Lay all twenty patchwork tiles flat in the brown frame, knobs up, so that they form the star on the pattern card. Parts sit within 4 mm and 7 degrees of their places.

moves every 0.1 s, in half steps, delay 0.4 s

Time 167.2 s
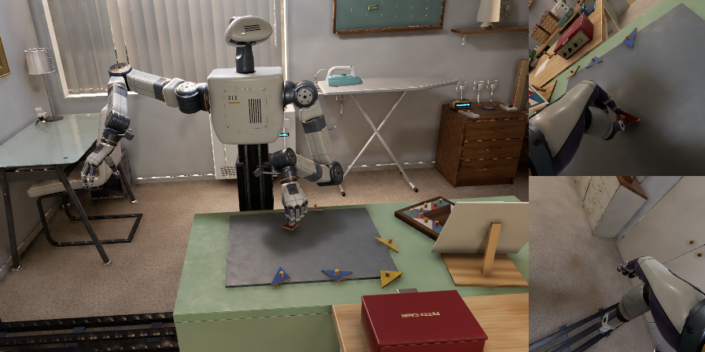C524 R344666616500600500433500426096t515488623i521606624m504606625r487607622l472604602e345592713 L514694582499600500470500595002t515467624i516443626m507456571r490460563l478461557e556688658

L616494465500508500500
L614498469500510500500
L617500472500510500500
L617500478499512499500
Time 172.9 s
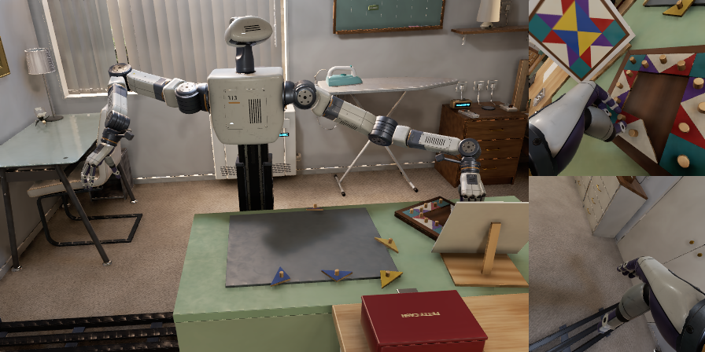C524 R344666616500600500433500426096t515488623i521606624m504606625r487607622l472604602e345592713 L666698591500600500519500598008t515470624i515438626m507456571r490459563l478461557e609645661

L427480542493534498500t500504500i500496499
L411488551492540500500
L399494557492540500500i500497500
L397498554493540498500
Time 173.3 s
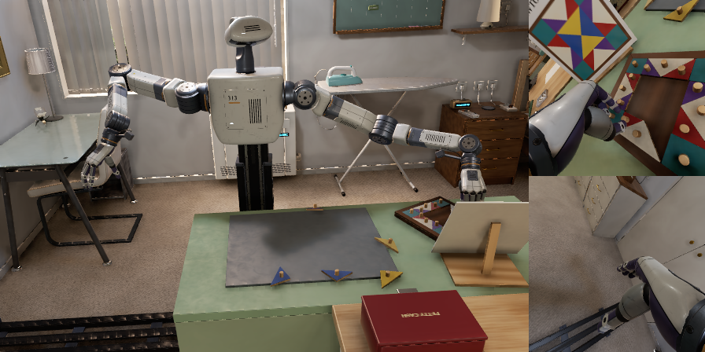C524 R344666616500600500433500426096t515488623i521606624m504606625r487607622l472604602e345592713 L664693592500600500522500598007t515469624i515438626m507456574r490459565l479461559e609645667

L395502552493540498500
L394502548493540498500
L391502545493540498500
L388502542493540498500
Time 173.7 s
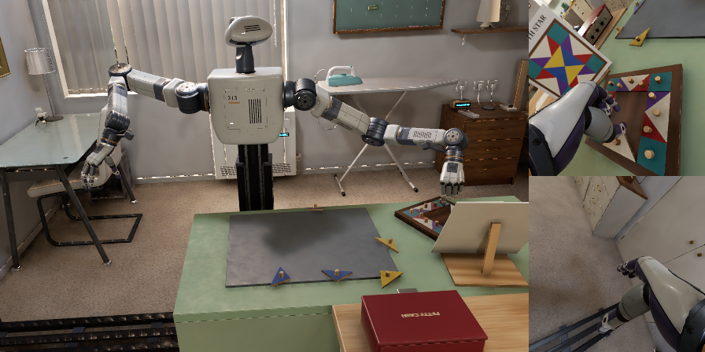C524 R344666616500600500433500426096t515488623i521606624m504606625r487607622l472604602e346592713 L646690602501600494547505588012t515472624i515434625m507456574r490459566l479461559e602655683

L389502539493540498500e462520553
L389502536493540496500
L387502532493540496500
L385502529493540496500
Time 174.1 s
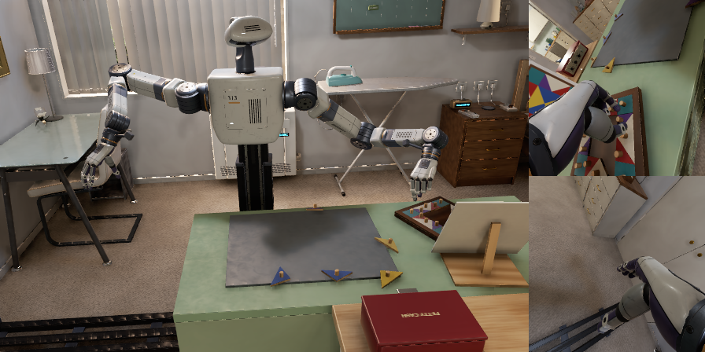C524 R344666616500600500433500426096t515488623i521606624m504606625r487607622l472604602e345592713 L625690611502599489569507572013t515473624i515434626m507456574r490459566l479461559e594661694

L386502525493540496500
L388502524492540494500
L385502521492540494500
L382500518493540493500
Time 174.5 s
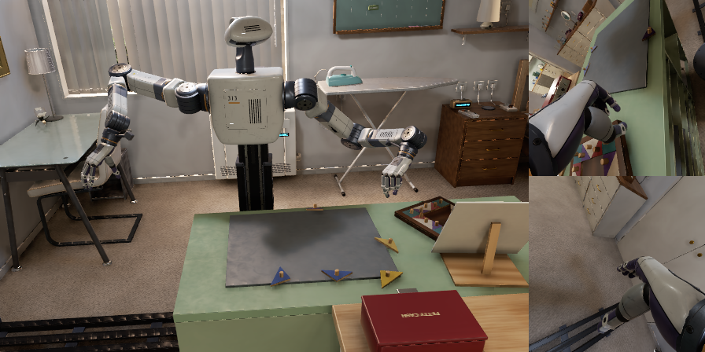C524 R344666616500600500433500426096t515488623i521606624m504606625r487607622l472604602e346592713 L603690618502599483586507551013t515473624i515434626m507456574r490459566l479461559e586664704

L384500514493540493500
L387500511493538493500
L385504509493538493500
L388506507493538490500
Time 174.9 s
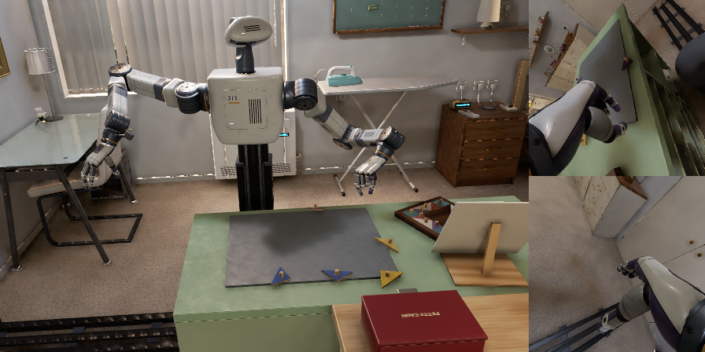C524 R344666616500600500433500426096t515488623i521606624m504606625r487607622l472604602e346592713 L580690623502597478597504525013t515473624i515434626m507456574r490459566l479461559e580666710

L397510504493538490500e503510477
L412514500493538490500e508512468
L431520499493538490500
L455524499492536488500
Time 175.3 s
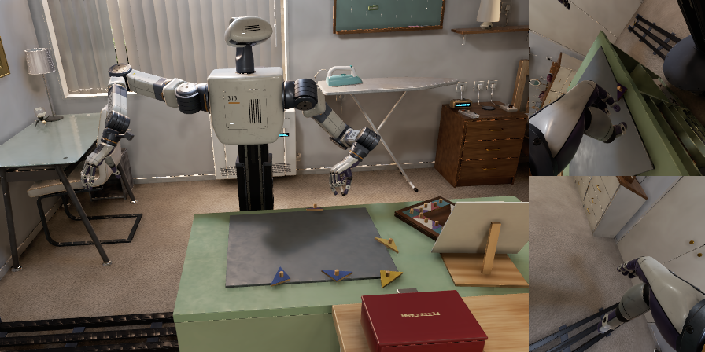C524 R344666616500600500433500426096t515488623i521606624m504606625r487607622l472604602e345592713 L560690625502596474600499502013t515473624i515434626m507456574r490459566l479461559e579666711

L473520501493530490500
L489510500
hold
hold
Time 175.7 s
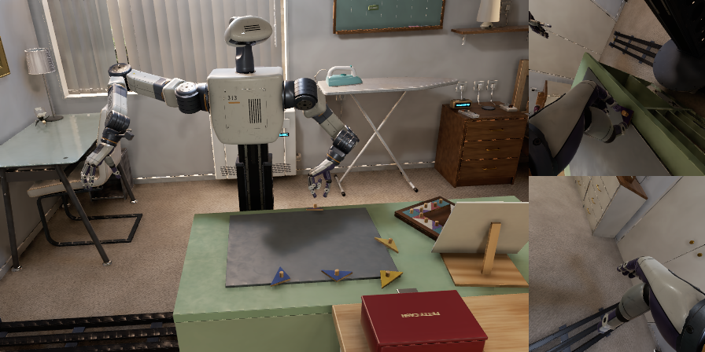C524 R344666616500600500433500426096t515488623i521606624m504606625r487607622l472604602e345592713 L540694625502595468596489473013t515473624i515434626m507456574r490459566l479461559e582668704

hold
L502512496500500503500
L500522492i500502499
L500524492t500498500i500504499m500501498r500500499l500500499
L500520492t500496500i500505500m499501500r500501500l500500501
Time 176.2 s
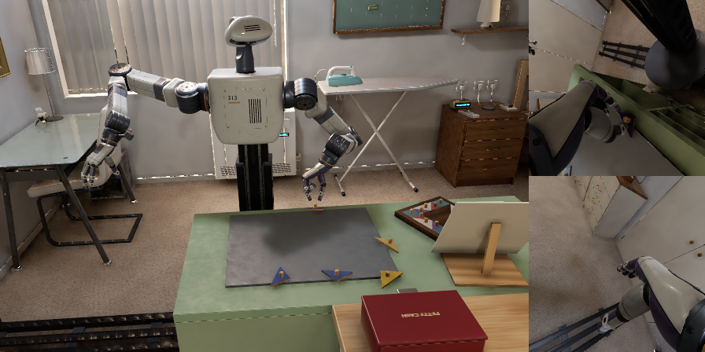C524 R344666616500600500433500426096t515488623i521606624m504606625r487607622l472604602e345592713 L538696625502594466592485464013t515473624i515434626m507456574r490459566l479461559e583668702

L500514494l500500501
L500510497t500496500i500503500l500500501
L500504497t500497500i501505500
Lt500497500
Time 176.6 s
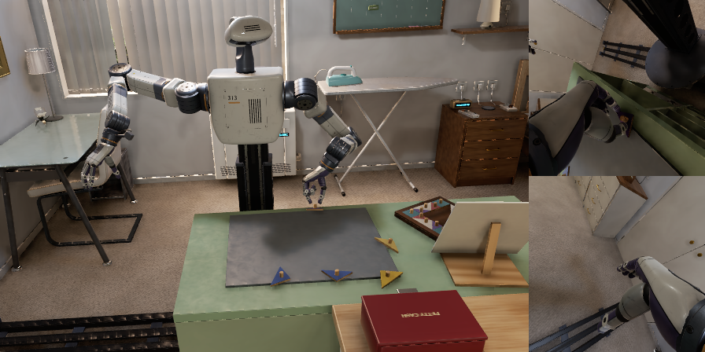C524 R344666616500600500433500426096t515488623i521606624m504606625r487607622l472604602e345592713 L538699624501594466592486464011t515472624i515436625m507456574r490459566l479461559e582668702

L500502500t500497500i500504500
L500502500t500499500i499500500
Lt500498499i500503499m500500499l501500499
Lm500500498r500499498l501500498
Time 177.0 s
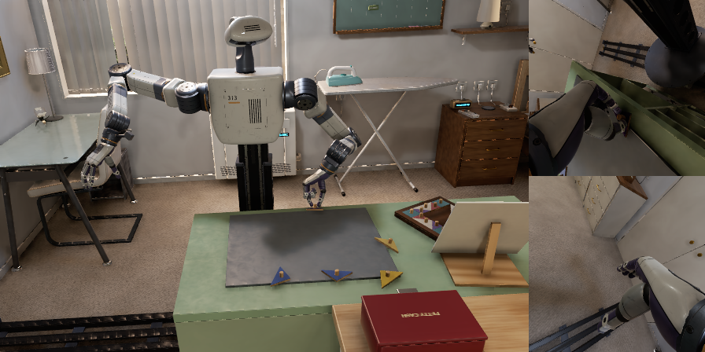C524 R344666616500600500433500426096t515488623i521606624m504606625r487607622l472604602e345592713 L538701623501594465592486464003t515467624i516441625m506457574r490460566l478461560e582669702

Lt501497499i501504499m501500497l501500497
L500490500r500499498
L500470500t500497500m500500498r500500498e505502490
L510452490503494503500e509506483
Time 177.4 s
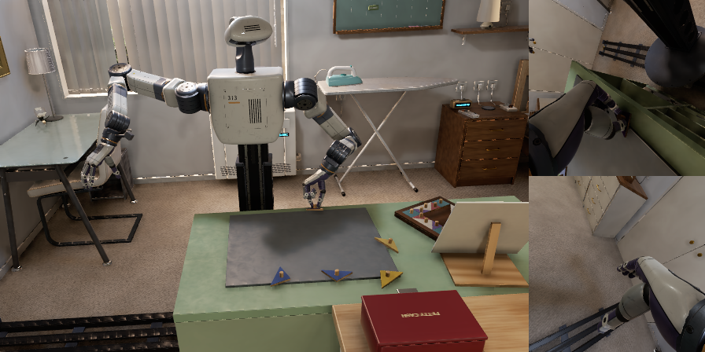C524 R344666616500600500433500426096t515488623i521606624m504606625r487607622l472604602e345592713 L538702623501594466592486464002t515467624i516442626m506457574r490460566l479461560e582669702

L529446475505482509500l500499499
L552452456508470512500
L572466443508464512500
L587478435508464512500
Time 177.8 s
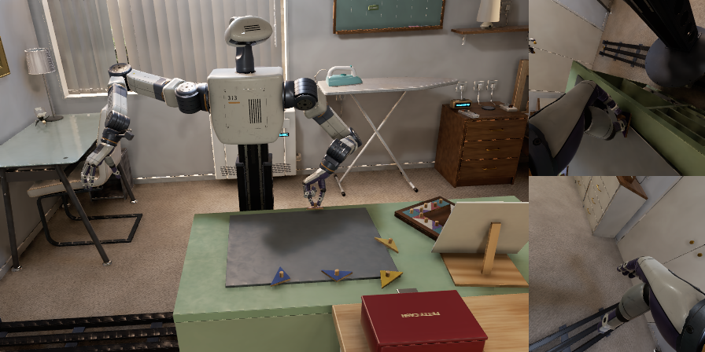C524 R344666616500600500433500426096t515488623i521606624m504606625r487607622l472604602e345592713 L538698623501594466592486464002t515467624i516443625m506457571r490459563l479461557e583669700

L594486433508464512500
L598492438507462510500e512500464
L602498445508462509500e512500466
L605500451508462509500e514496471
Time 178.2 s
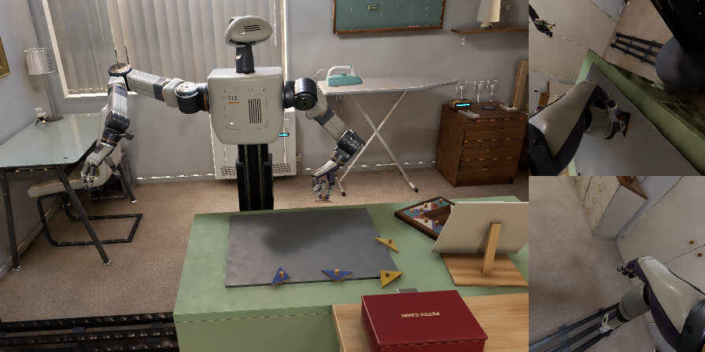C524 R344666616500600500433500426096t515488623i521606624m504606625r487607622l472604602e345592713 L550689614500596471598495483002t515467625i516443625m506457571r490459562l479460556e586669693

L607500456508462506500e518490472
L610500462508462506500
L611500469508462506500
L611500478508462506500
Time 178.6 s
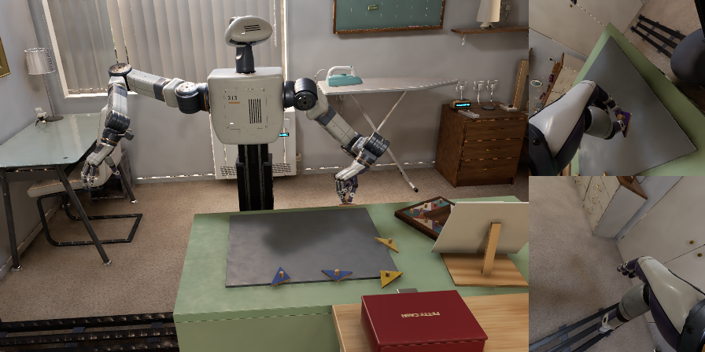C524 R344666616500600500433500426096t515488623i521606624m504606625r487607622l472604602e345592713 L567688603500597476600502506002t515467625i516443625m506457571r490459562l479460556e588669687

L612500485507462504500
L613500492507462504500
L613500498508462503500
L614500505508460503500
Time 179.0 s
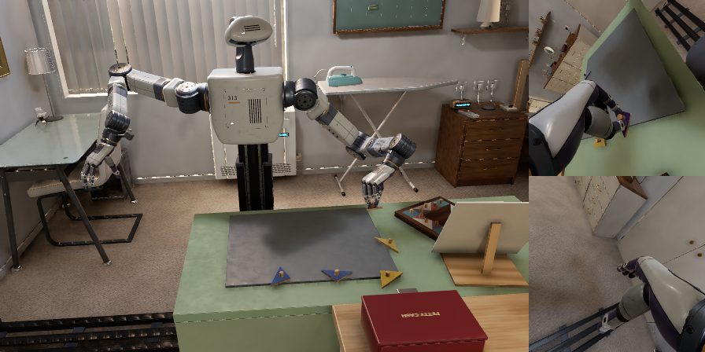C524 R344666616500600500433500426096t515488623i521606624m504606625r487607622l472604602e345592713 L589688596500598482595506532002t515467625i516443625m506457571r490459562l479460556e592667682

L613500512508462503500
L613502520510462502500
L614500525508462500500
L611502530508460500500
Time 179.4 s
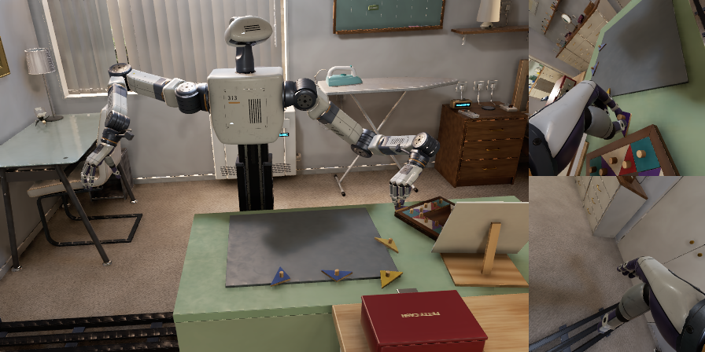C524 R344666616500600500433500426096t515488623i521606624m504606625r487607622l472604602e345592713 L612688594499599487583508556002t515467625i516443625m506457571r490459562l479460556e597663678

L607504534508462500500
L594510535510464499500
L577516529509466497500t501497499i500502499m500500499
L552528523507472499500
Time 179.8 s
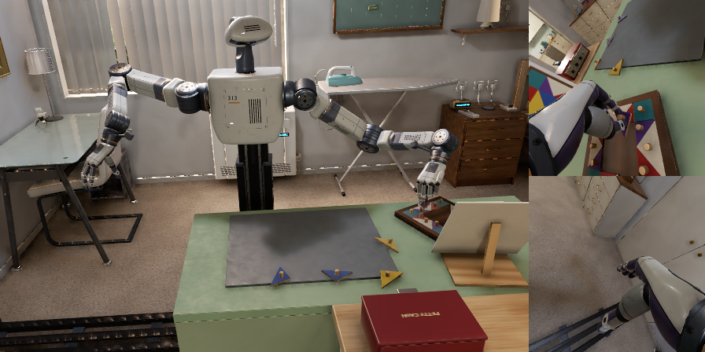C524 R344666616500600500433500426096t515488623i521606624m504606625r487607622l472604602e345592713 L635688597499600493565506576002t515467625i516443625m506457571r490459562l479460556e601657676

L527534511
L506532503
L499518499500500497500
hold
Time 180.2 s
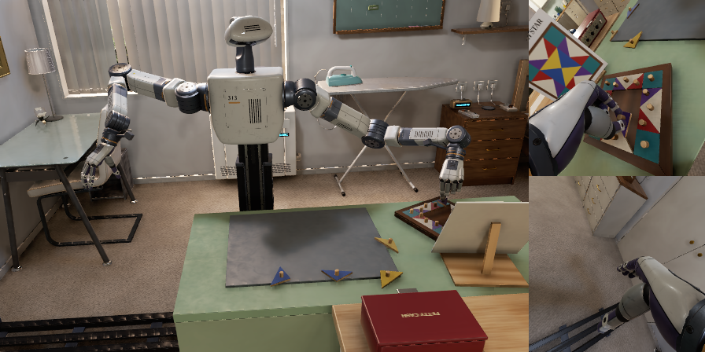C524 R344666616500600500433500426096t515488623i521606624m504606625r487607622l472604602e345592713 L655690605499600499540501591002t515467624i516443625m506456570r490459562l479460556e605651674

hold
hold
L500504500503502500500
L500508500504504499500
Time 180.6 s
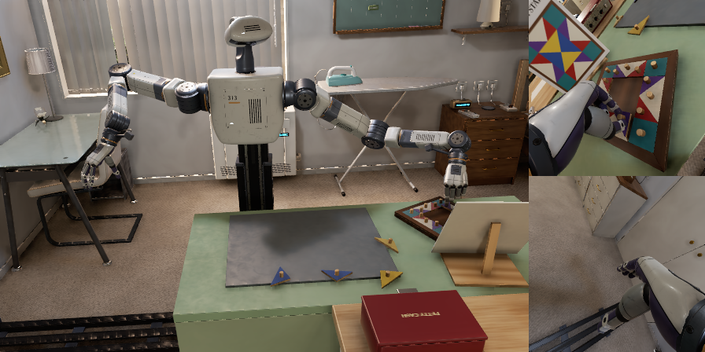C524 R344666616500600500433500426096t515488623i521606624m504606625r487607622l472604602e345592713 L657695606500600500537500593002t515467624i516443625m506456570r490459562l479460556e604653674

L500510500503504500500
L500512500
L503510503
L505506506
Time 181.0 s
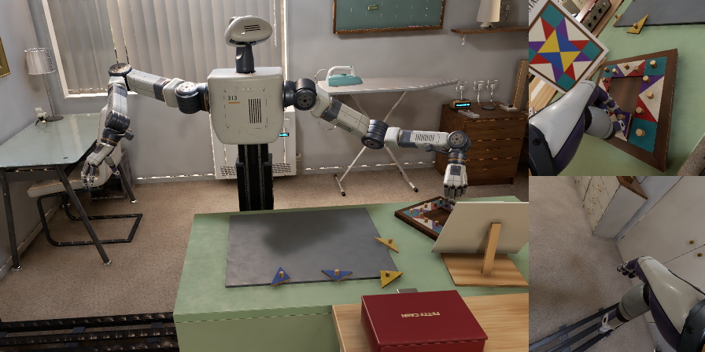C524 R344666616500600500433500426096t515488623i521606624m504606625r487607622l472604602e345592713 L657696606500600501538499593002t515467624i516443625m506456570r490459562l479460556e605653674

L508502506
L508502506
hold
L501502501
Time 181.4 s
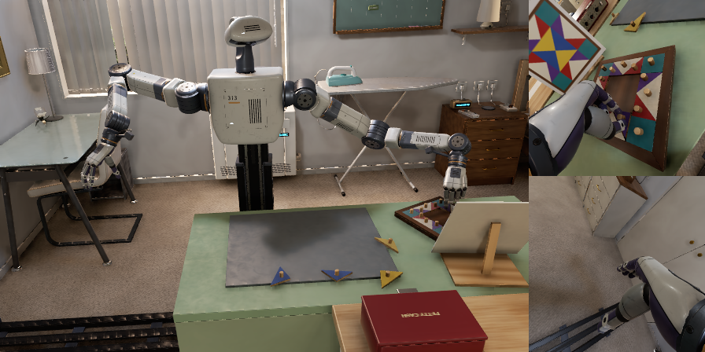C524 R344666616500600500433500426096t515488623i521606624m504606625r487607622l472604602e345592713 L657698606500600502539499592002t515467624i516443625m506456570r490459562l479460556e605652673

hold
hold
Lt500499500i500501500
Lt500501500i500501500
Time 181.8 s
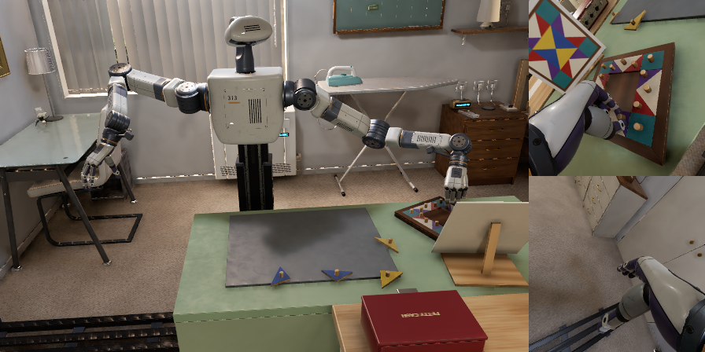C524 R344666616500600500433500426096t515488623i521606624m504606625r487607622l472604602e345592713 L658698607500600502539499592002t515466624i516443625m506456570r490459562l479460556e605652673

Lt500502500i500498500
Lt500503500i500497500
hold
Lt500501500
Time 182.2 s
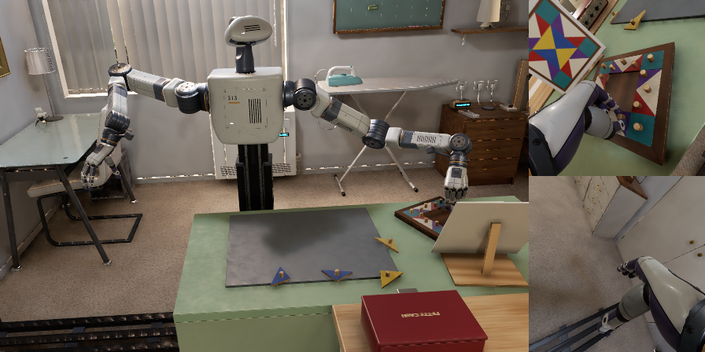C524 R344666616500600500433500426096t515488623i521606624m504606625r487607622l472604602e345592713 L658698607500600502539499592002t515467624i516442626m506456570r490459562l479460556e605652673

Li499498500m500500502r500500502l500500501
Li499498500l500500502
L499490499m500500502l500501502
L497470500m500500502r500500502l500500502
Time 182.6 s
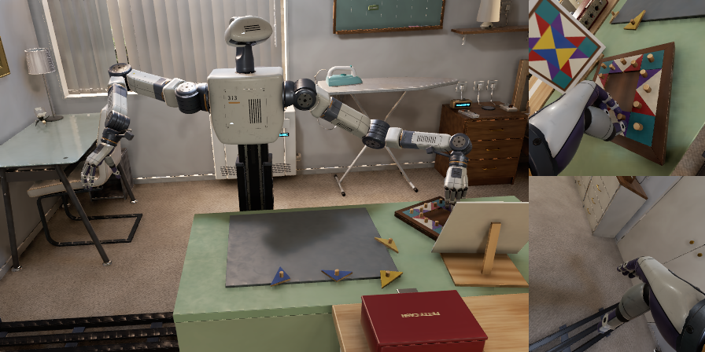C524 R344666616500600500433500426096t515488623i521606624m504606625r487607622l472604602e345592713 L658698607500600502539498592006t515469624i516439626m506457571r490459563l479460557e605652673

L480458494i500499500m500500502l500500501
L445464483l500500501
L412480471500498500500t500503500i500496500
L393490466500494500500
L387496461500492500500
L384498458501492501500
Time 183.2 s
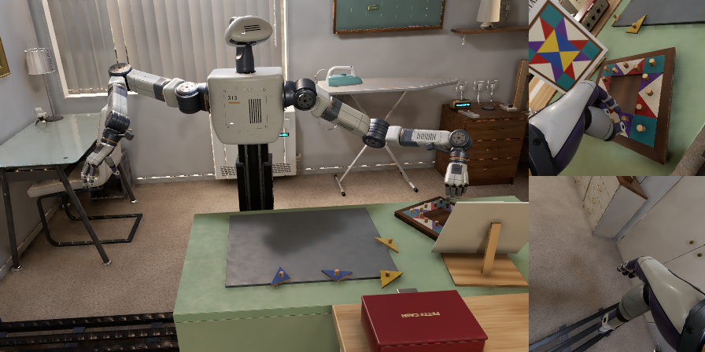C524 R344666616500600500433500426096t515488623i521606624m504606625r487607622l472604602e345592713 L657694607500600502539498592007t515469624i515438626m506457573r490460565l478460559e605651674

L387500456500490503500t500501500
L387500453499488501500
L388502452499486501500
L388500452499486501500
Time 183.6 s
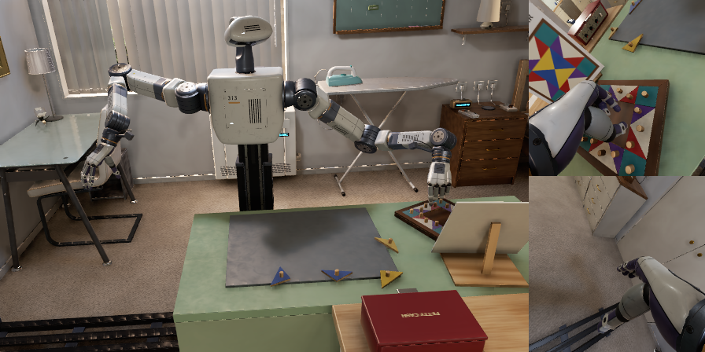C524 R344666616500600500433500426096t515488623i521606624m504606625r487607622l472604602e345592713 L635691599501600502535498594012t515472624i515434626m506456574r490460566l478461559e596662681

L390500450499484501500
L391500449500484500500
L391500446500482500500
L393500445499482501500
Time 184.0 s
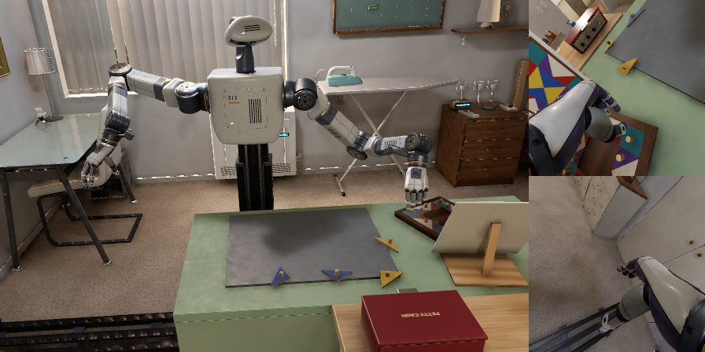C524 R344666616500600500433500426096t515488623i521606624m504606625r487607622l472604602e345592713 L612691589500600502527498596012t515473624i515434626m506456574r490460566l478461559e590669681

L393500442499482501500
L393500442500480500500
L393500439499480499500
L396500439497480500500e444530426
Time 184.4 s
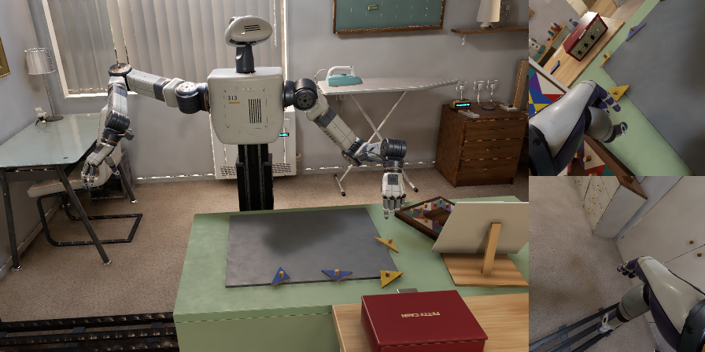C524 R344666616500600500433500426096t515488623i521606624m504606625r487607622l472604602e345592713 L590691579500600502515498599012t515473624i515434626m506456574r490460566l478461559e585674675

L396500436499482501500e436528420
L399500436500482500500
L399500433500482500500
L397500432500482500500
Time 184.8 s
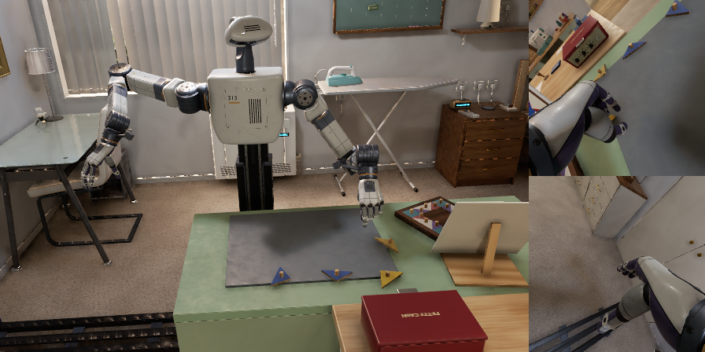C524 R344666616500600500433500426096t515488623i521606624m504606625r487607622l472604602e345592713 L568691567500600501502499600012t515473624i515434626m506456574r490460566l478461559e577679661

L399500431500484500500
L403500429499484499500
L402500428499484499500
L403500426497486500500e447472423
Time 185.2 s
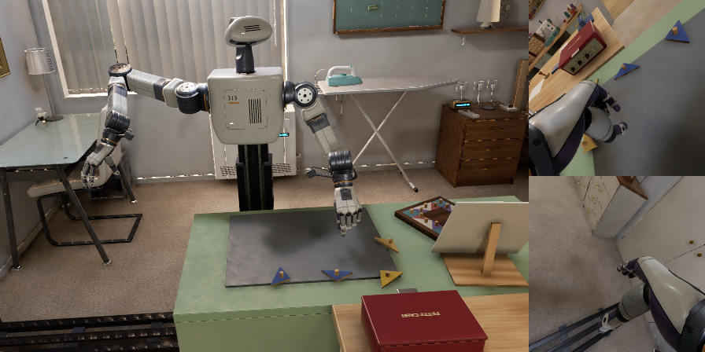C524 R344666616500600500433500426096t515488623i521606624m504606625r487607622l472604602e345592713 L548691554500600501489499599012t515473624i515434626m506456574r490460566l478461559e563683644

L403500426499488501500e474456417
L410502425500488500500e488444415
L417506430500490500500e484442419
L427510437499492501500e481446433
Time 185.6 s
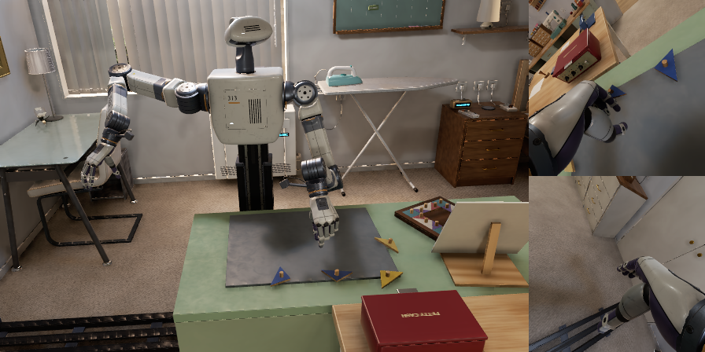C524 R344666616500600500433500426096t515488623i521606624m504606625r487607622l472604602e345592713 L528691539500600501478499598012t515473624i515434626m506456574r490460566l478461559e548680629

L442516450499494501500e477458450
L460520463e475476471
L477520478499498501500e479490487
hold
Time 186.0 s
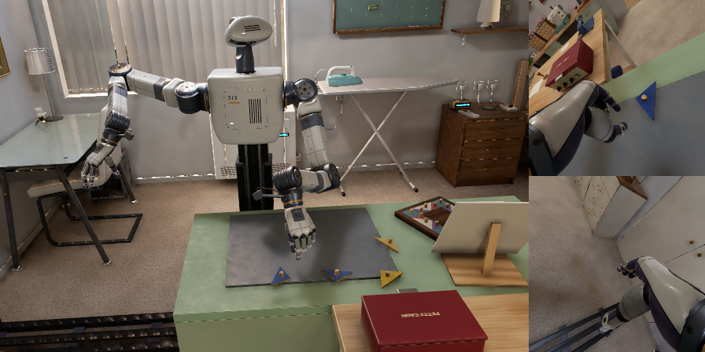C524 R344666616500600500433500426096t515488623i521606624m504606625r487607622l472604602e345592713 L510691524501600501470499596012t515473624i515434626m506456574r490460566l478461559e545669612

hold
hold
L500510500
L500522500t500499500i500501500
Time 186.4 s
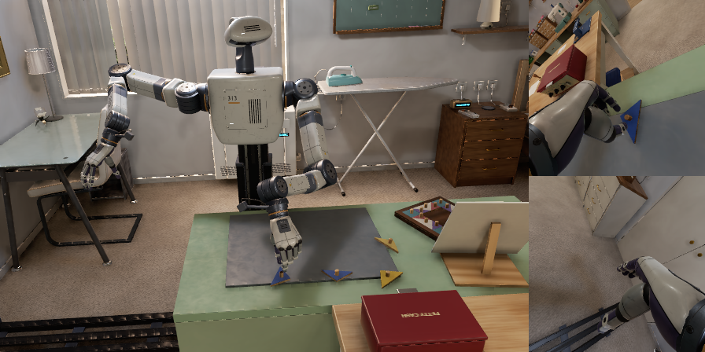C524 R344666616500600500433500426096t515488623i521606624m504606625r487607622l472604602e345592713 L503695518500600501468499595012t515473624i515434626m506456574r490460566l478461559e541665608

L500526500t500497499i500503499m500500499r500500499l501500499
L500522500t500495500i500505500m500500501r500500501l501500500
L500514500
L500510500i500503501m500500501r500500501
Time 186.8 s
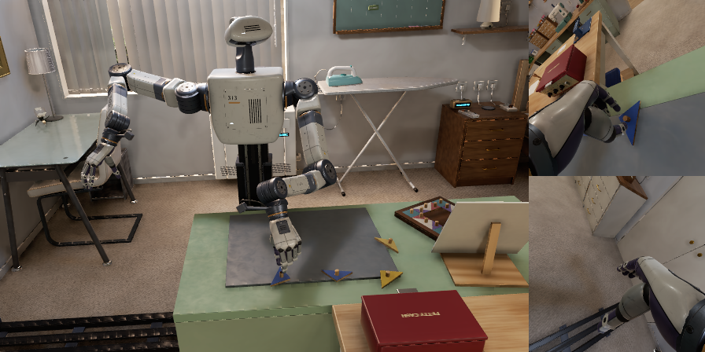C524 R344666616500600500433500426096t515488623i521606624m504606625r487607622l472604602e345592713 L503696518500600500468500595012t515473624i515434626m506456574r490460566l478461559e541666609

L499504499t500497500i501505500
L500504500t500496500i501506500
Lt500496500i501507500
Lt499500500i500502499
